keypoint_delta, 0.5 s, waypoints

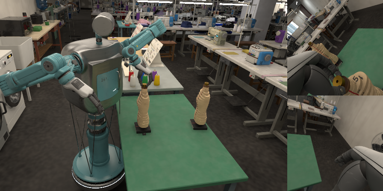R -202 444 751, 17 95 26, 83 0 -56, 96, tips 15 -11 123, 21 103 125, 4 104 125. L 29 525 1174, 0 100 0, -100 0 8, 19, tips 15 -29 124, 24 -63 125, 5 -62 124. Base. Camera 866, 2 46 89, 100 -4 0

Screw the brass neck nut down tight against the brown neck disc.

R500500500t500499500i500501500m500500500 L501500501516500506483500495t502470488i497514495m500513494 B500500500
